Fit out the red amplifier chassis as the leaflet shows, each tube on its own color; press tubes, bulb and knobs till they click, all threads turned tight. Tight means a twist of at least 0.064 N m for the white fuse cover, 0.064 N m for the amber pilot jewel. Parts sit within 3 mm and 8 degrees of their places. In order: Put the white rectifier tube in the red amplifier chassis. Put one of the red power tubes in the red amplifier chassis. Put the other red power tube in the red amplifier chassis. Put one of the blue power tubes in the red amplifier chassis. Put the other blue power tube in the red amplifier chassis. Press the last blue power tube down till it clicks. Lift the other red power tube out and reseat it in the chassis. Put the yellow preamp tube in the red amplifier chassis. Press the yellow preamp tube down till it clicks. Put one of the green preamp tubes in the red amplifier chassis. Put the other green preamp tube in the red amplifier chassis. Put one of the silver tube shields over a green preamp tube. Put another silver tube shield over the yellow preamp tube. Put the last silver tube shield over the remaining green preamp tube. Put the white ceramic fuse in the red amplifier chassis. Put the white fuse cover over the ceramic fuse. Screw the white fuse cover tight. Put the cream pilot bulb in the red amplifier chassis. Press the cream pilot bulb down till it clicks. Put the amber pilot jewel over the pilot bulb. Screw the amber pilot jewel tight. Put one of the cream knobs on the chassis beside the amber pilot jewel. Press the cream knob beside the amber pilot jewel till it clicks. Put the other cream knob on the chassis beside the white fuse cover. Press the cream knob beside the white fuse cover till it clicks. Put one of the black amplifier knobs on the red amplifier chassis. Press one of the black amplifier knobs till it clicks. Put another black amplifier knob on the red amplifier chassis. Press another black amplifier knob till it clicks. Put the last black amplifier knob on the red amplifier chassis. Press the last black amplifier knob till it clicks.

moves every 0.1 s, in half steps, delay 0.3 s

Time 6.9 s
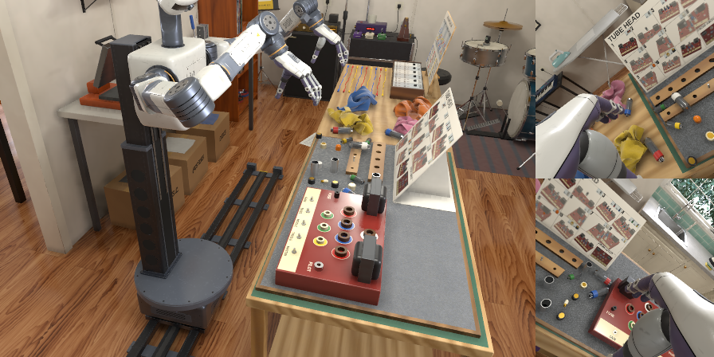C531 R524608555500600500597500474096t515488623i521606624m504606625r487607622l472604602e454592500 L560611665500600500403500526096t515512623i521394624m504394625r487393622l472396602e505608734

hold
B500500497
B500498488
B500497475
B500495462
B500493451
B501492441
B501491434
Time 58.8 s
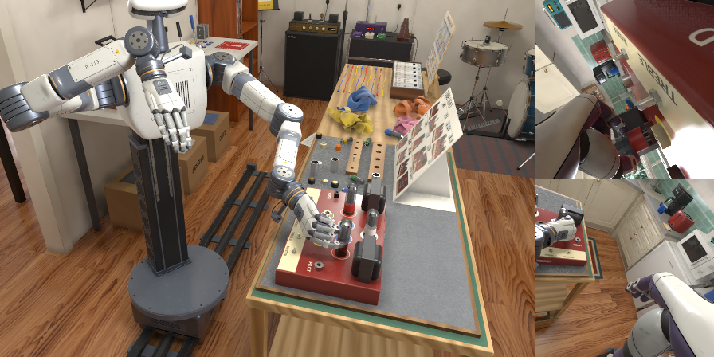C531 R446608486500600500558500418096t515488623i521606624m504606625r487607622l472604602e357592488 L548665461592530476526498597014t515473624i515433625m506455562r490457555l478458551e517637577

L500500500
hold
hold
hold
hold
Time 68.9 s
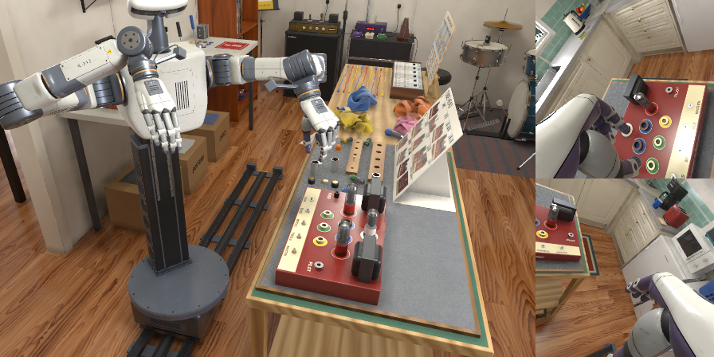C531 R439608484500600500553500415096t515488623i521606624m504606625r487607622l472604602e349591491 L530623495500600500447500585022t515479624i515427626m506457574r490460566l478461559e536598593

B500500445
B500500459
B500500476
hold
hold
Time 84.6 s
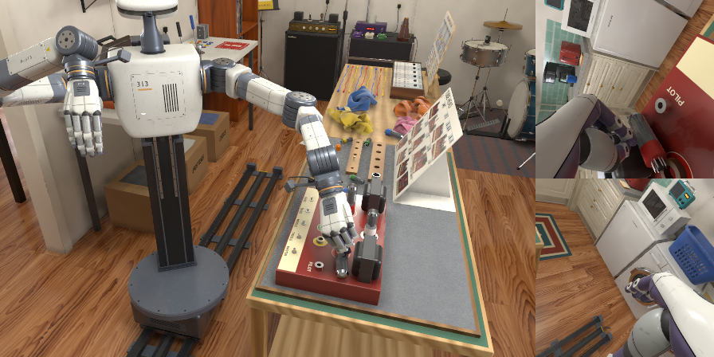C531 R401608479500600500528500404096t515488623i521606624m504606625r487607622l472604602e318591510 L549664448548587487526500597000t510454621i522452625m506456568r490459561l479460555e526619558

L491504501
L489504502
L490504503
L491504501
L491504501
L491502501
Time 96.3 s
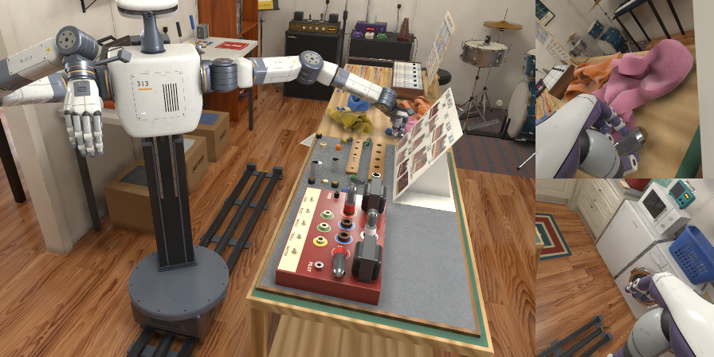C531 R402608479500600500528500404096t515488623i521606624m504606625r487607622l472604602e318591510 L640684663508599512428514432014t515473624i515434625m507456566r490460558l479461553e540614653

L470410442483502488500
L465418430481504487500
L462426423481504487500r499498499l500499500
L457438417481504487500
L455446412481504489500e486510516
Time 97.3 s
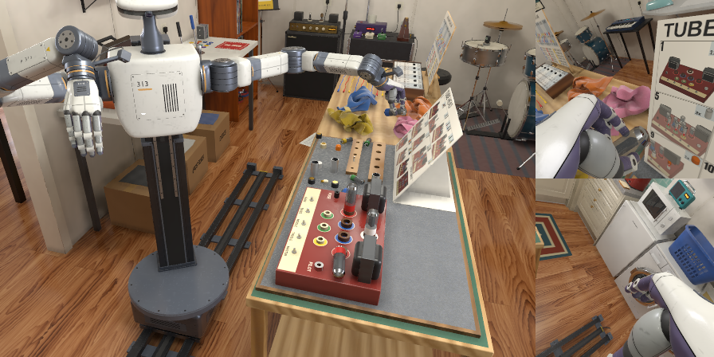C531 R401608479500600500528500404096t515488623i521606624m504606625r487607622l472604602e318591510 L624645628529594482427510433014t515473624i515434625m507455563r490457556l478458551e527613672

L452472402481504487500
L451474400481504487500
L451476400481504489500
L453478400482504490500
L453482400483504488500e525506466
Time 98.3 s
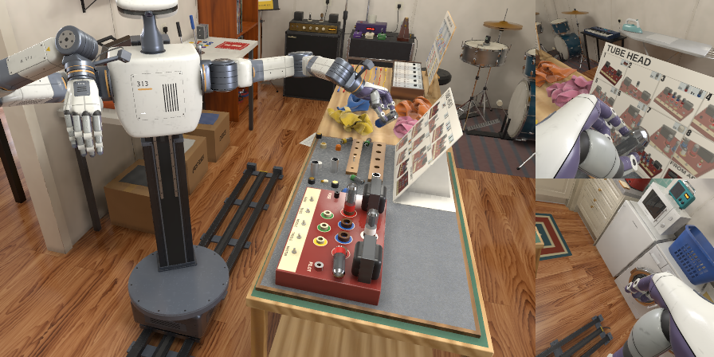C531 R402608479500600500528500404096t515488623i521606624m504606625r487607622l472604602e318591510 L601632579545576454425505434014t515473624i515434625m507455563r490457556l478458551e534614663

L451492398481504487500
L450494397481504489500
L451496400481504489500
L451496400481504487500
L451498400481502487500
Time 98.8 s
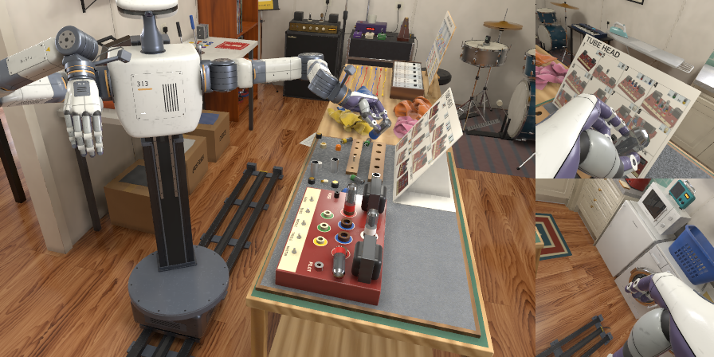C531 R402608479500600500528500404096t515488623i521606624m504606625r487607622l472604602e318591510 L589629553551562441423503436014t515473624i515434625m507455563r490457556l478458551e542612649

L451500398481502487500
L451502398481504487500
Re500502500 L451504398481504487500e505498398
Re500502500 L450504397481504487500e500510394
Re500502500 L450502397480504484500e491540395
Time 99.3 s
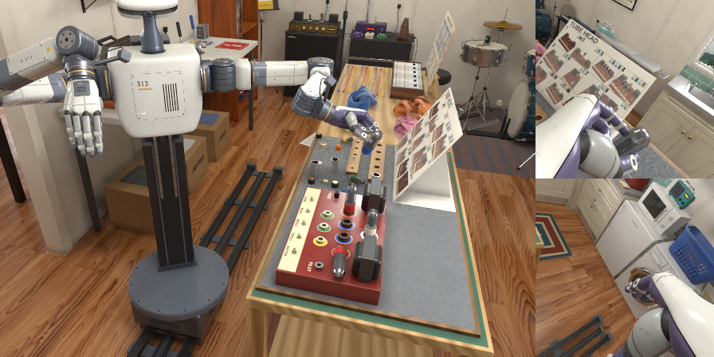C531 R401608479500600500528500404096t515488623i521606624m504606625r487607622l472604602e318591510 L577628527556546431422501437014t515473624i515434625m507455563r490457556l478458551e548610626

L450510397479504486500e482568396
L451516398479504486500e472582399
L453518398478504486500e461588406
L453522400476504483500e447602409
L453530405474504482500e435610420
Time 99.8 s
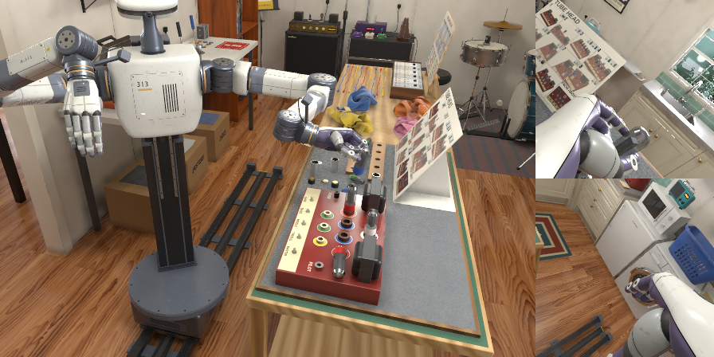C531 R401608479500600500528500404096t515488623i521606624m504606625r487607622l472604602e318592510 L564628501558527423420500440014t515473624i515434625m507455563r490457556l478458551e547617600

L464554428478504484500e430620445
L478574454481504487500e426624476
L490590480e430616499
L498588495495500496500e437596509
L499572502e449572512
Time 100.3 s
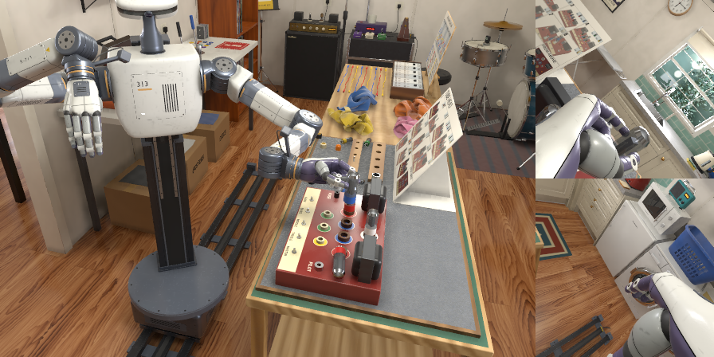C531 R401608479500600500528500404096t515488623i521606624m504606625r487607622l472604602e318591510 L553637478557504418418499442014t515473624i515434625m507455563r490457556l478458551e533643579

L499554502e461552509
L499530502e476528506
L500512500t500489498
hold
hold
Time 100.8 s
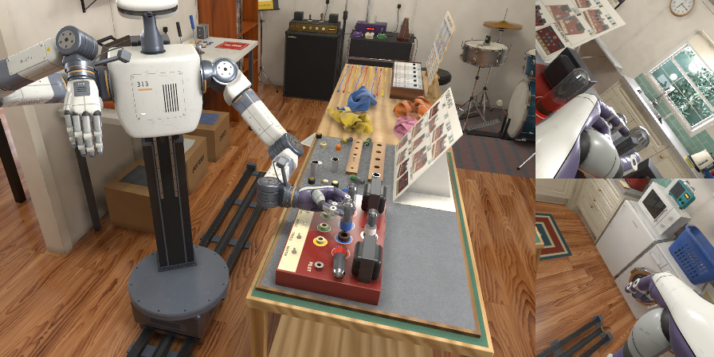C531 R401608479500600500528500404096t515488623i521606624m504606625r487607622l472604602e318592510 L553655477557500418418499443014t515473624i515434625m507455563r490457556l478458551e519665580

hold
L500500500501500503500
L500502500502500505500e494508500
L500502500502500505500e489512500
L500504500e487514502
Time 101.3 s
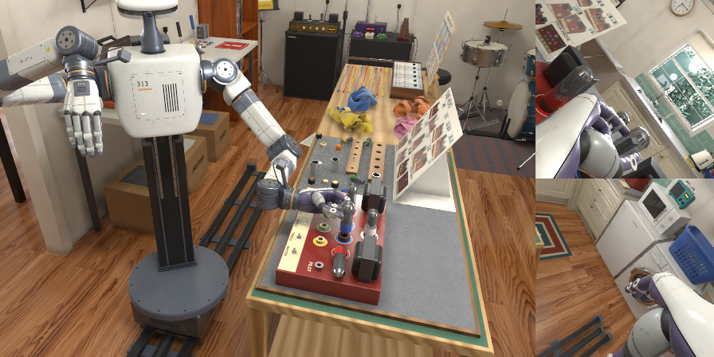C531 R401608479500600500528500404096t515488623i521606624m504606625r487607622l472604602e318591510 L553655477557500418418499443014t514474624i515434625m507455563r490457556l478458551e517667581

L500502500e487512502
L500504500e485512501
L500504500e487512502
L499504502e487512502
L499504502e487512500
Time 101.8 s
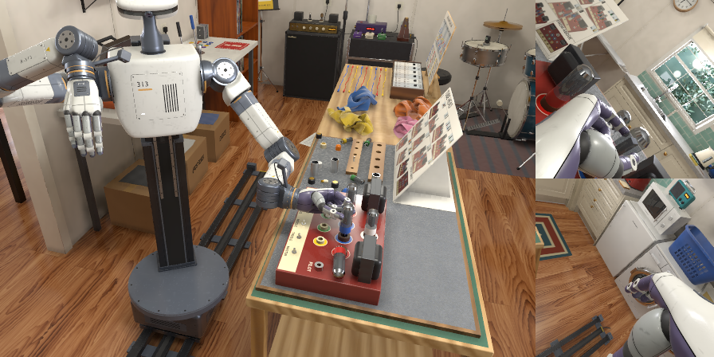C531 R401608479500600500528500404096t515488623i521606624m504606625r487607622l472604602e318592510 L553656477557502418418497443014t514474624i515434625m507455563r490457556l478458551e515669581

L500502500e485510499
L500504500e485512499
L500504500e485512499
L500506500t502488497e487510500
L500508500
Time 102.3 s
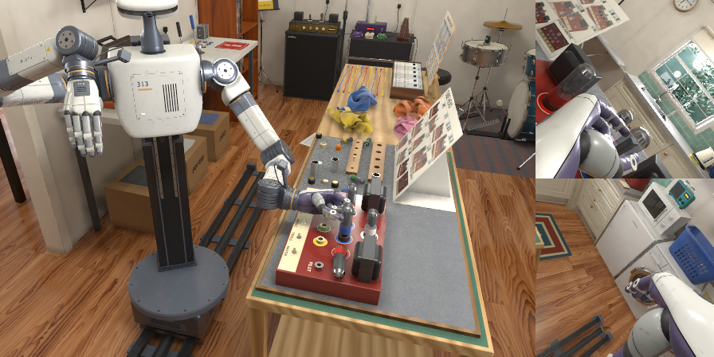C531 R401608479500600500528500404096t515488623i521606624m504606625r487607622l472604602e318592510 L553657477557502418418498443014t514474624i515434625m507455563r490457556l478458551e512672581

L498512499
L500512500
L500510500
hold
hold
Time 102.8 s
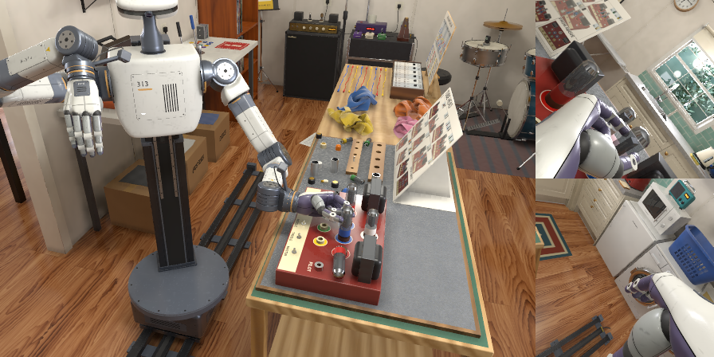C531 R402608479500600500528500404096t515488623i521606624m504606625r487607622l472604602e318592510 L553660477557502418418498443014t515473624i515434625m507455563r490457556l478458551e509674581

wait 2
L500506500
L500508500
L500508500501500503500
L500500500500500500500
L500500500500500500500
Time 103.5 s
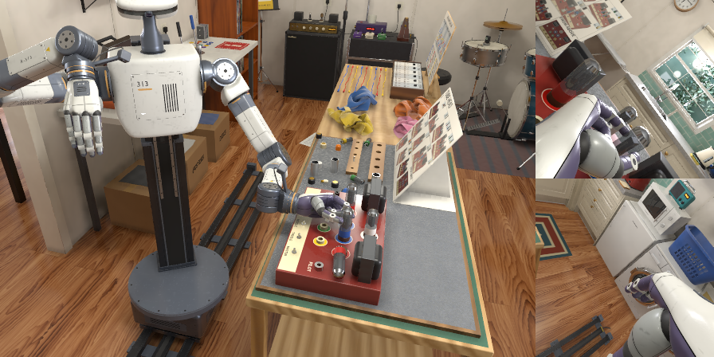C531 R401608479500600500528500404096t515488623i521606624m504606625r487607622l472604602e318592510 L553660477557502418418498443014t516473624i515434625m507455563r490457556l478458551e509674581

hold
hold
hold
hold
Lt500485496i502515495m500500501r500500501
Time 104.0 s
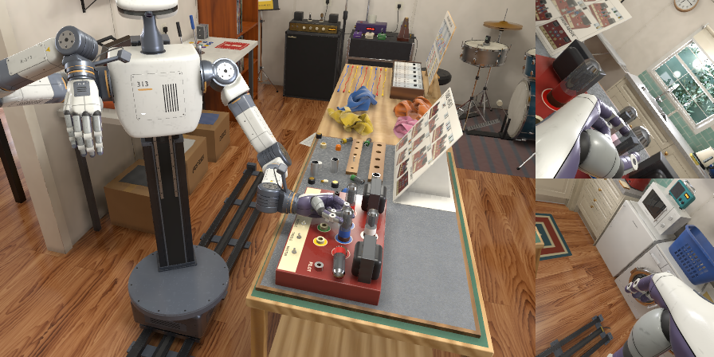C531 R401608479500600500528500404096t515488623i521606624m504606625r487607622l472604602e318592510 L553660477557502418418498443014t516473624i515434625m507455563r490457556l478458551e509674581

L501504498501500503500t501472490i504527489m500500502l501500501
L500508500t504460482i507538481m500500501
L500512500
L500516500t504460481i508538480m500500499l500500499
L501518498r500500499
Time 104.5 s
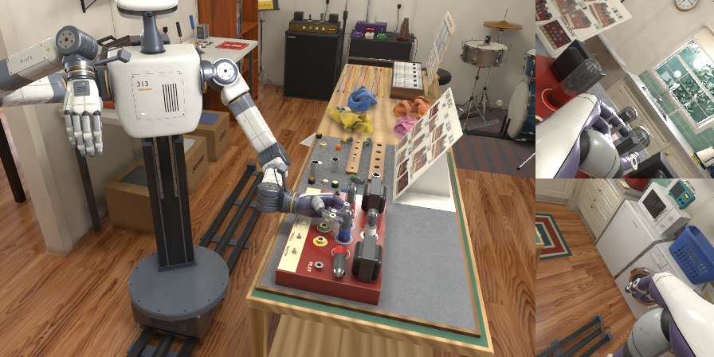C531 R401608479500600500528500404096t515488623i521606624m504606625r487607622l472604602e318592510 L553660477557503418418497443013t515473624i515435625m507455564r490457557l478458552e509674581

L501520498e487510502
L501522498e480514502
L499524497e480516502
L499528496e487510502
L500530500e492508504
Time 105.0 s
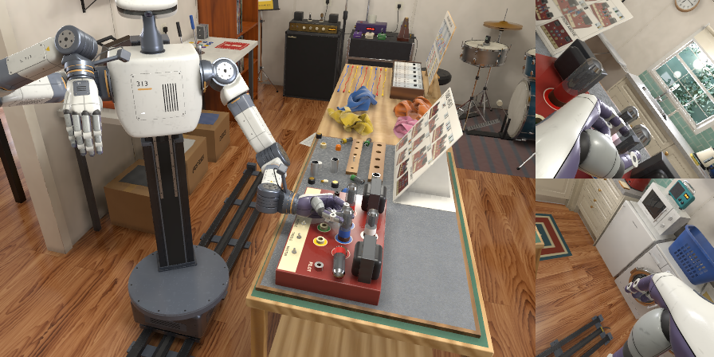C531 R401607480500600500528500404096t515488623i521606624m504606625r487607622l472604602e318592510 L553661478557502418418497443012t518472624i516434625m507455563r490457556l478458551e508675581

L500532500
L501534498503500503500
L501536498
L501538498
L501540498
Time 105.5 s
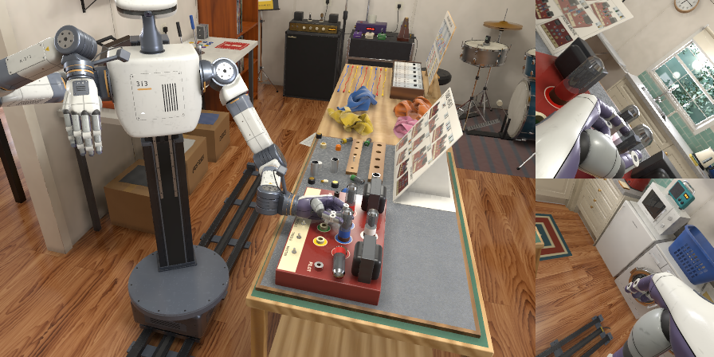C531 R401607480500600500528500404096t515488623i521606624m504606625r487607622l472604602e318592510 L553661477557501418418498443012t520472624i516434625m507455563r490457556l478458551e505676581

L503504497502500501500
L503502497503500503500
hold
Lt501460481
hold
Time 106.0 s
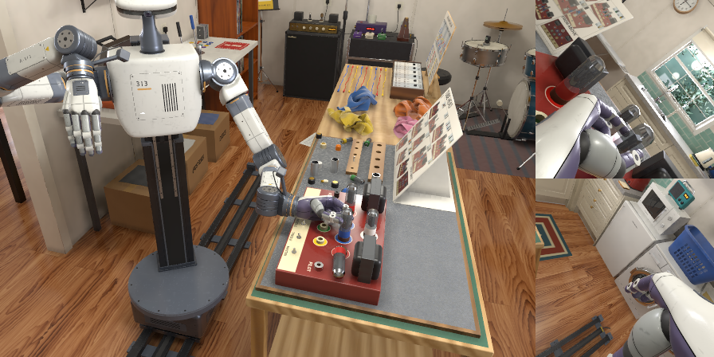C531 R401608480500600500528500404096t515488623i521606624m504606625r487607622l472604602e318592510 L553662477557501418418499443012t520472624i515434625m507455563r490457556l478458551e505677581

hold
L503502499500500500500
hold
hold
hold
L500500500500500500500
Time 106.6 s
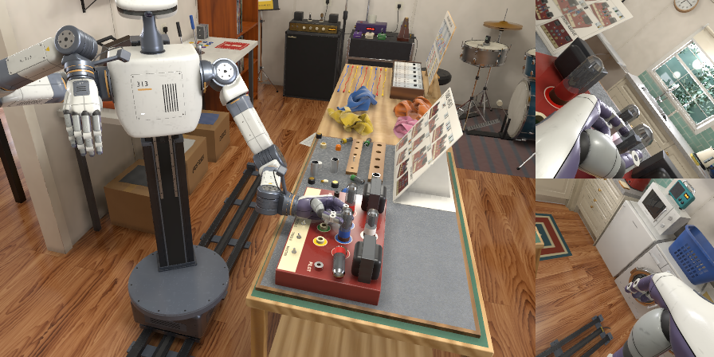C531 R401607479500600500528500404096t515488623i521606624m504606625r487607622l472604602e318592510 L553661477557502418418498443012t520472624i515434625m507455563r490457556l478458551e505677581

hold
hold
hold
L500500500
hold
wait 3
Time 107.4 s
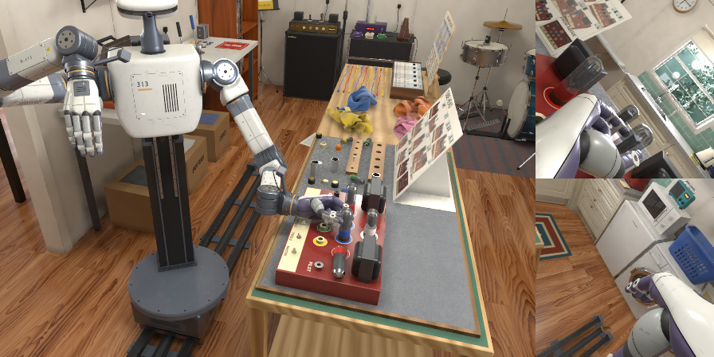C531 R401608479500600500528500404096t515488623i521606624m504606625r487607622l472604602e318592510 L553661477557502418418499443012t520472624i515434625m507455563r490457556l478458551e505677581

L500502500t501479493i504521493
L500508500501500503500t501500500i500501500
L500510500501500504500t500502500i500498500
Lt499503500i499496500
Lt497507500i499493500m500501503r500501502l500501501
Lt496507500i500493500m500500506r500500504l501503503
Lt496504500i500498500m500501507r500501503l500501504
Lt497500500m500500506r500502506l500501503
Lm500500505r500502505l500500502
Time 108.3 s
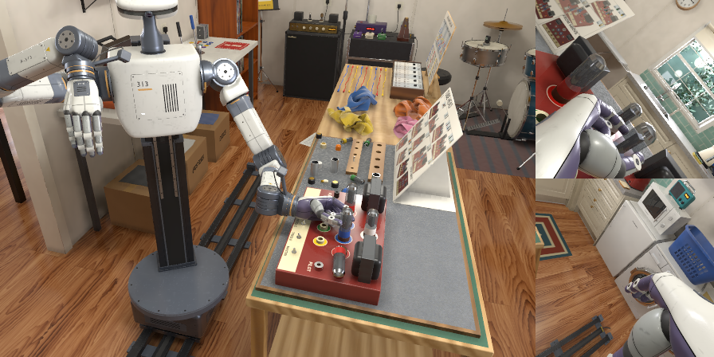C531 R401608479500600500528500404096t515488623i521606624m504606625r487607622l472604602e318592510 L553663477557503418418497443020t520477624i515429625m507456564r490457556l478459551e505677581

Lt499499500r500501505l500499503
Lr500500502l501499503
Lr500500502l501500502
Lr500500501
L499500502l500501501
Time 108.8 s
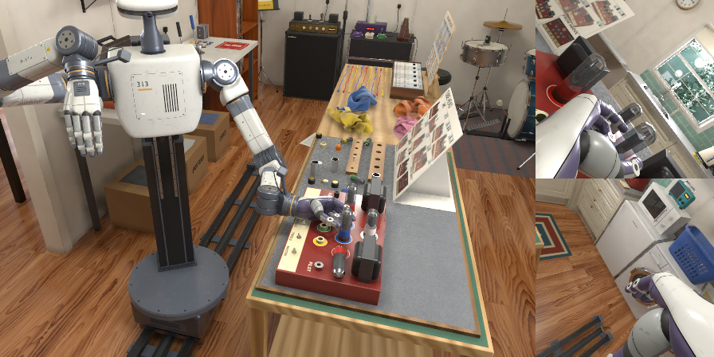C531 R401608479500600500528500404096t515488623i521606624m504606625r487607622l472604602e318592510 L553663477557503418418497443024t516480624i515427625m507456573r490460564l478460556e505677581

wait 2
L500486500
L500462500l501500501
L502434501500502500500
L501412503503504499500e520480490
L503404510510508497500e534476499
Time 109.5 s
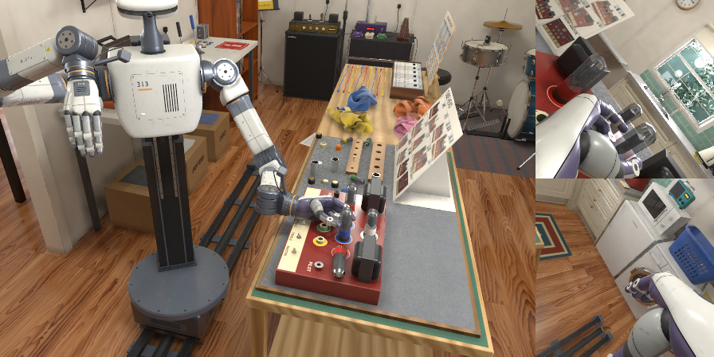C531 R401608479500600500528500404096t515488623i521606624m504606625r487607622l472604602e318592510 L552662477557503418418497443024t515480624i515427625m507456574r490460566l478461559e505677581

L506410519519516494500e548476519
L509430529525522490500
L510446531527526489500
L511460529527526489500
L509468529529526489500
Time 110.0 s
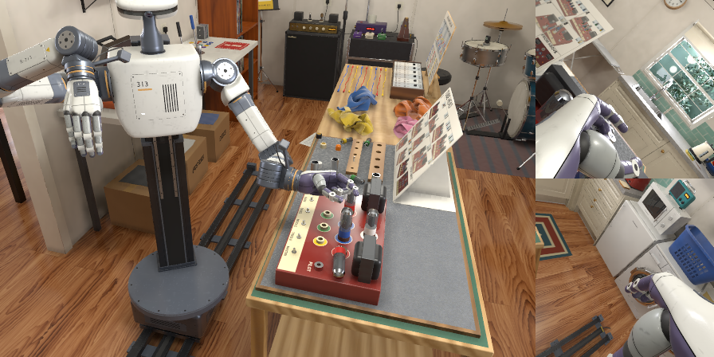C531 R401608479500600500528500404096t515488623i521606624m504606625r487607622l472604602e318592510 L553642479552508415415503448024t515480624i515427625m507456574r490460566l479461560e511672581

L507476528529526491500
L509480529527524490500
L509484529527524490500e554452562
L509486529529526489500
L509490529529526489500
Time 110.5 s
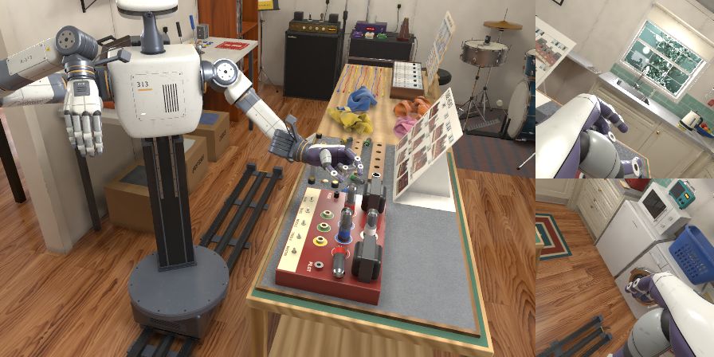C531 R401608479500600500528500404096t515488623i521606624m504606625r487607622l472604602e318592510 L554632486534525410407521471024t515480624i515427625m507456574r490460566l479461560e525666594

L509494529529526491500
L509498529529526491500
L510500527527526490500
L508504526527524490500
L506508524524522492500
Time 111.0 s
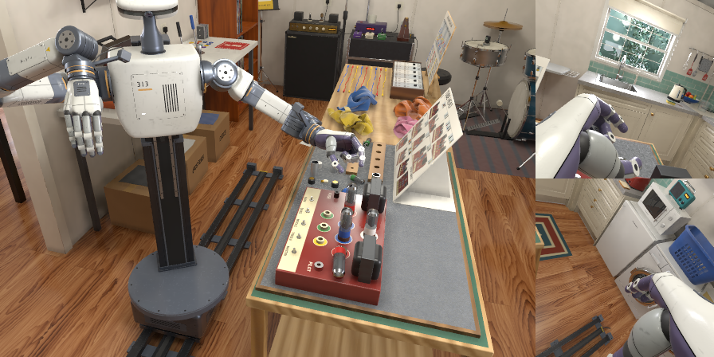C531 R402608479500600500528500404096t515488623i521606624m504606625r487607622l472604602e318592510 L556630494518545412406534498024t515480624i515427625m507456574r490460566l479461560e537653609

L504510518520518492500
L504512512515514495500
L504508508511510498500
hold
L499502502
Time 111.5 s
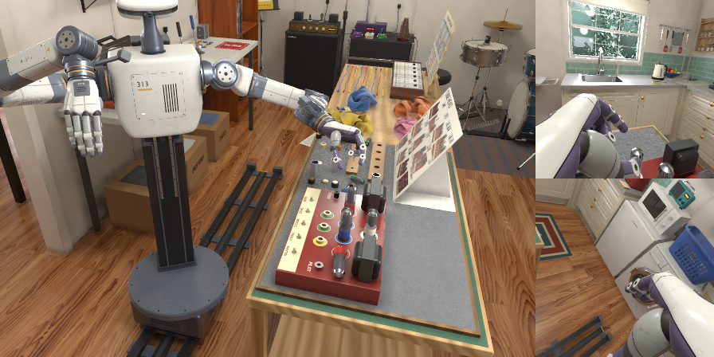C531 R401608479500600500528500404096t515488623i521606624m504606625r487607622l472604602e318592510 L557632500506562422411538524024t515480624i515427625m507456574r490460566l479461560e544638622

hold
L500500500
B501499501
B506496511
B516490527
B526483545
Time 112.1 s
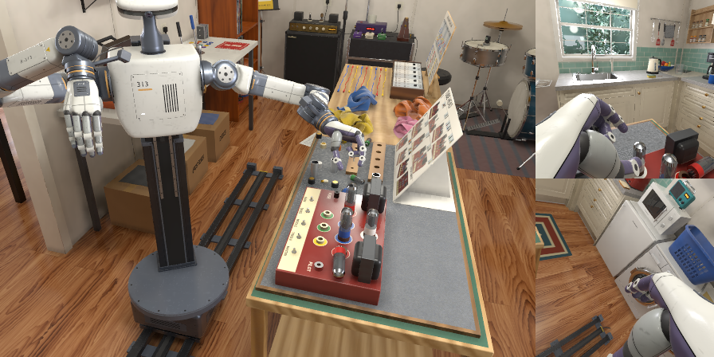C531 R401608479500600500528500404096t515488623i521606624m504606625r487607622l472604602e318592510 L557633501503566425412538530024t515480624i515427625m507456574r490460566l479461560e545634625

B533478556
B534476559
B530477554
B521482541
B510490522
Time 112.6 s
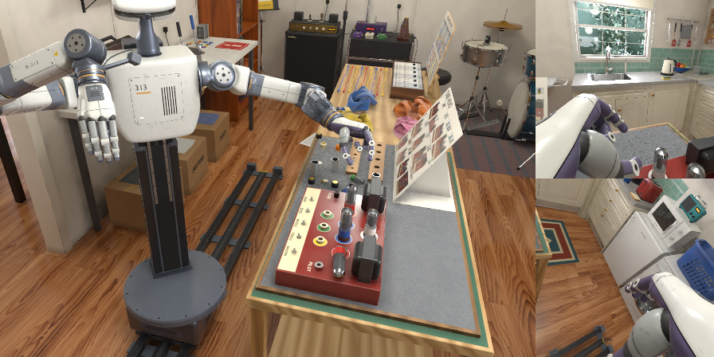C531 R414607469500600500539500408096t515488623i521606624m504606625r487607622l472604602e328592490 L567633509512566425410538519024t515480624i515427625m507456574r490460566l479461560e540634630

hold
hold
hold
hold
L501502496501500498500
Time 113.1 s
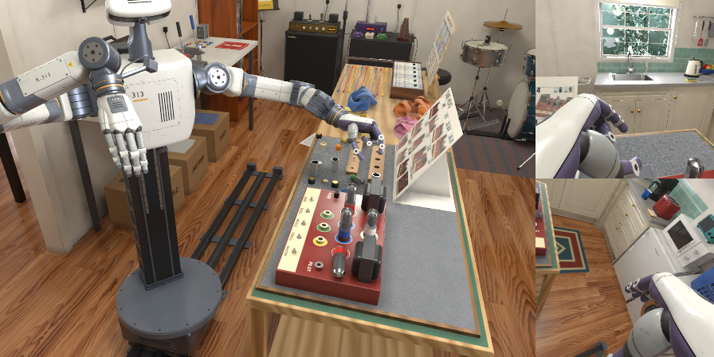C531 R428608459500600500550500414096t515488623i521606624m504606625r487607622l472604602e339592469 L574633518521566428408538508024t515480624i515427625m507456574r490460566l479461560e532634635

hold
L499500502
hold
hold
hold
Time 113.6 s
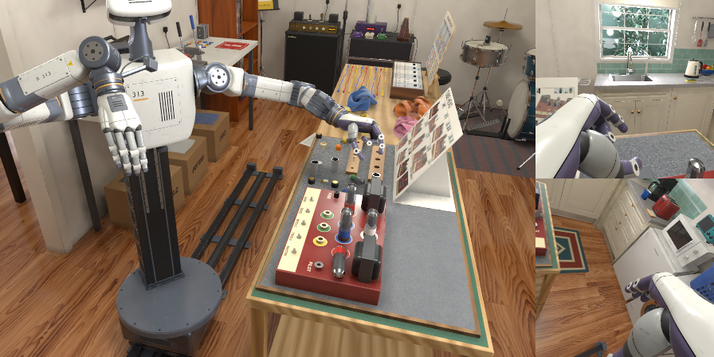C531 R428608459500600500550500413096t515488623i521606624m504606625r487607622l472604602e339592470 L574633518521566428408539508024t515480624i515427625m507456574r490460566l479461560e533634635

L499496502504494506500t500498500i501502500
L498492506509488510500t500493499i501507499m500500499r500500499l500500499
L499492510514484515500t500496499i501504499m499500500
L499496510517480519500t500501500i500498500m499500501r501500500l500501500
L499500510520478522500i499496501m500500501r500500501l500500501
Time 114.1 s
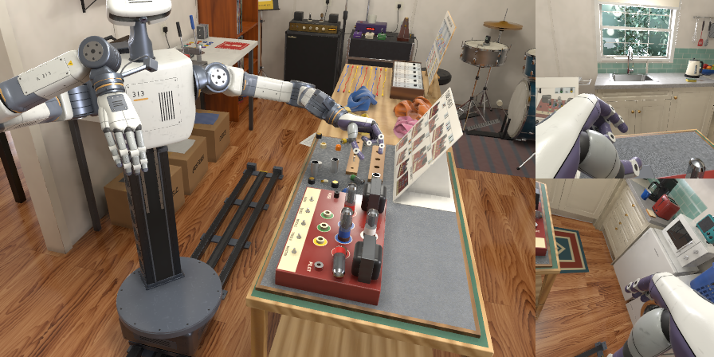C531 R428608460500600500550500414096t515488623i521606624m504606625r487607622l472604602e339592470 L574633518521566428408538507023t515480624i515427625m507456574r490460566l479461560e533634635

L497502509520476522500
L498506512520476522500
L498508512520476522500
L500512513520476522500
L500512513520476522500
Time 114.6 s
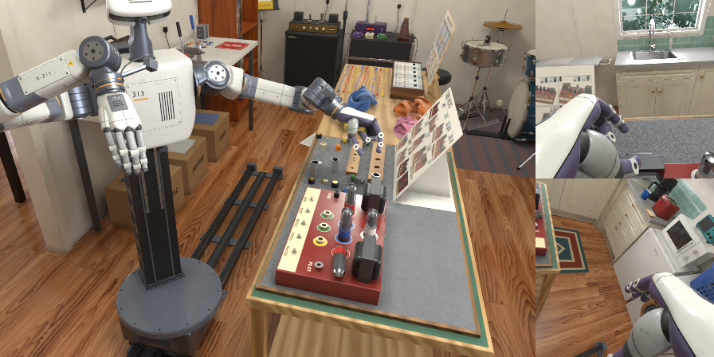C531 R428608460500600500550500413096t515488623i521606624m504606625r487607622l472604602e339592470 L574633521521579442403522495021t515478624i515428625m506456574r490460566l479461560e535636624

L499516515522476523500
L499518515520476522500
L499520515520476522500
L498522512520476522500e507476469
L498524512520478522500e516440491
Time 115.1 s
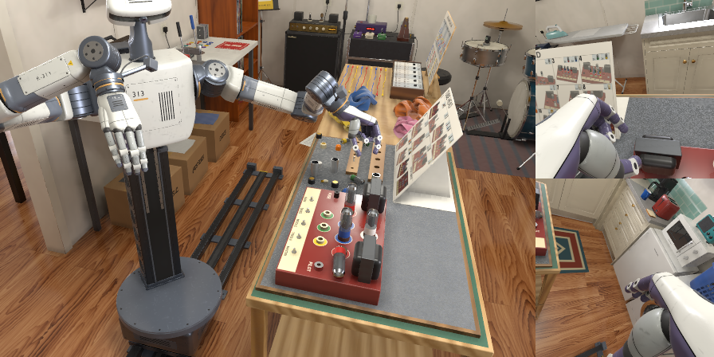C531 R428608460500600500550500414096t515488623i521606624m504606625r487607622l472604602e339592470 L573636525514591461403505477021t515478624i515428626m506456574r490460567l479461560e537637610

L499528515520478522500e520418505
L501532522520476522500e516418503
L500536523520474522500e510428501
L500546523520476522500e505448498
L501556528518478521500e503470492
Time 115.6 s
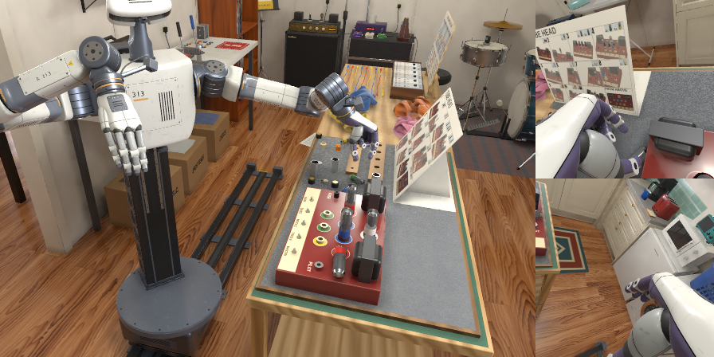C531 R428608459500600500550500413096t515488623i521606624m504606625r487607622l472604602e339592470 L572643529502598479410493458021t515478624i515428626m506456574r490460567l479461560e539628604

L497576531514484515500e500494511
L494590534
L495594532
L496582524
L497566516
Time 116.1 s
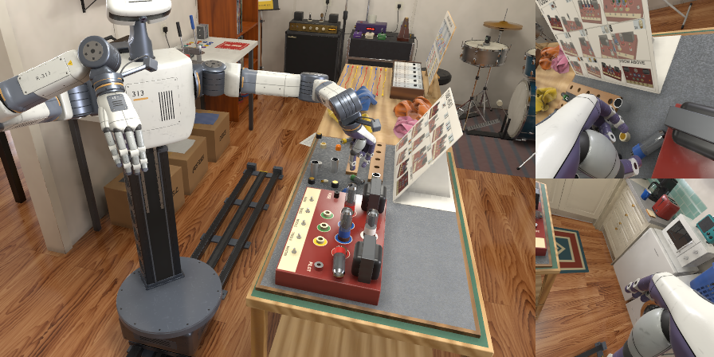C531 R428608459500600500550500414096t515488623i521606624m504606625r487607622l472604602e339591470 L572656536488599493422486439021t515478624i515428626m506456574r490460567l479461560e540616605

L499550510
L499528504
L499510502
hold
hold
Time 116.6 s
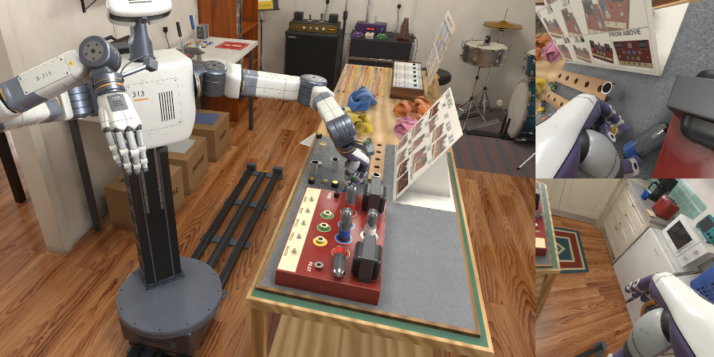C531 R428608460500600500550500414096t515488623i521606624m504606625r487607622l472604602e339592470 L571675542487599494422486438021t515478624i515428626m506456574r490460567l479461560e540622611

hold
L501516498501496503500
L501532498501494503500
L501538498
L500532500
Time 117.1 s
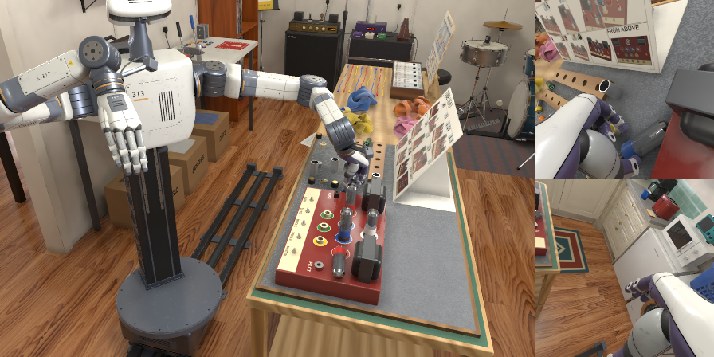C531 R428608460500600500550500414096t515488623i521606624m504606625r487607622l472604602e339592470 L571676542487599494423486438021t515478624i515428626m506456574r490460567l479461560e540622611

L500520500
hold
hold
hold
Lt500495500i500506500
